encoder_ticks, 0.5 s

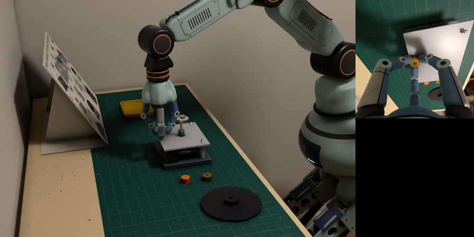R joints -14 33 70 -3 68 -126, 561 138 75, -1 -1 -100, -77 64 1, 18, tips 0 -16 146, 15 8 146, -15 8 145. Torso joints 187. Base. Camera 779 1306 621, -20 -90 -40, -97 23 -3
1890,2425,2841,2015,2818,619,18,0,-16,146,15,8,146,-15,8,145,187,0,0,2048

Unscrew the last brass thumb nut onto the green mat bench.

1891,2423,2844,2017,2816,157,26,0,-20,146,19,11,146,-19,10,146,187,0,0,2048
